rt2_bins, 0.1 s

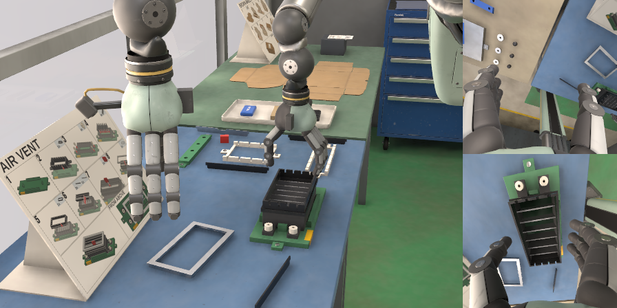R 394 -181 122, 0 0 -100, -100 8 0, 97, tips 0 -58 145, 23 56 147, 0 56 147, -23 56 146. L 479 392 325, -1 1 -100, 34 -94 -1, 126, tips 0 76 145, 23 -74 147, 0 -74 147, -23 -74 147. Base. Camera 165 1087 679, 26 -88 -38, -96 -28 -2

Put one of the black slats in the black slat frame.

0 127 111 126 128 128 113 96 128 128 128 128 125 128 128 125 128 128 126 128 128 128 128 128 128 128 0 128 128 128 128 128 128 128 128 128 128 128 128 128 128 128
